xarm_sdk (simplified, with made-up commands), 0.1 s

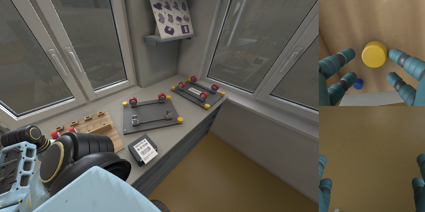R 173 -338 573, 1 0 -100, 99 16 1, 112, tips 19 -66 131, 19 66 131, -19 66 131, -19 -66 131. L -57 573 721, 6 11 -99, -45 -88 -13, 42, tips 18 29 131, 19 -29 131, -19 -29 131, -19 29 131. Base. Head 44 41. Camera 110 58 1266, 54 53 -65, 70 -72 0
right.set_servo_cartesian([172.6, -338.1, 573.1, 179.6, 0.0, 99.1])
right.set_gripper_position(850)
right.move_thumb(18.6, -65.9, 131.1)
right.move_index(18.6, 65.7, 131.2)
right.move_middle(-18.6, 65.7, 131.2)
right.move_ring(-18.6, -65.8, 131.2)
left.set_servo_cartesian([-57.0, 573.0, 721.5, -172.6, -0.2, -27.0])
left.set_gripper_position(322)
left.move_thumb(18.4, 29.3, 130.7)
left.move_index(18.6, -29.2, 130.7)
left.move_middle(-18.6, -29.1, 130.5)
left.move_ring(-18.6, 29.4, 130.8)
base.move(0.0, 0.0, 0.0)
head.move(44.1, 40.8)

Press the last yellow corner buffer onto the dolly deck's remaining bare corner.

right.set_servo_cartesian([172.6, -338.0, 573.1, 179.7, 0.0, 99.1])
right.move_thumb(18.6, -65.8, 131.2)
right.move_ring(-18.6, -65.7, 131.2)
left.set_servo_cartesian([-56.4, 572.5, 708.0, -172.8, 0.3, -27.1])
left.set_gripper_position(191)
left.move_thumb(18.4, 23.9, 129.7)
left.move_index(18.6, -21.2, 129.2)
left.move_middle(-18.6, -21.2, 129.0)
left.move_ring(-18.6, 19.8, 129.3)
base.move(0.2, 0.0, 0.0)
head.move(43.9, 40.9)
